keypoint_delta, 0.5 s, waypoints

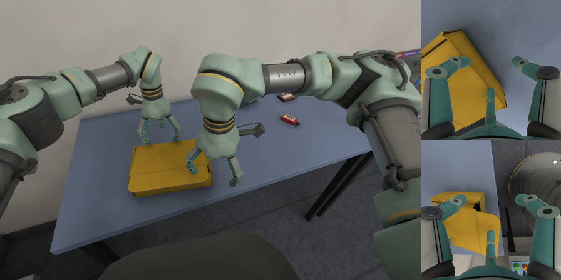R 17 377 304, 1 99 11, -34 10 -94, 97, tips 0 -56 147, 49 28 147, -49 28 147. L -165 432 489, 0 100 0, -17 0 98, 83, tips 0 50 147, 43 -25 146, -42 -25 146. Base. Camera 523, 0 69 73, 100 0 0

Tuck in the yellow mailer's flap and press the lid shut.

R501518493501499504499500495t500500500i500501500m500500500 L500507499500499506501500497t500501500i500500500m500500500 B500500500
